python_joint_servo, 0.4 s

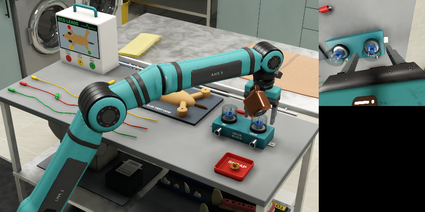R joints 27 27 62 0 91 144, 828 -395 95, 0 0 -100, 16 -99 0, 80. Camera -486 -1064 988, 66 56 -51, 64 -77 -1
arm.servo_j([0.475, 0.474, 1.077, 0.001, 1.590, 2.506])
arm.gripper.move(0.080)

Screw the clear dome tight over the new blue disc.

arm.servo_j([0.476, 0.497, 0.922, 0.001, 1.721, 2.508])
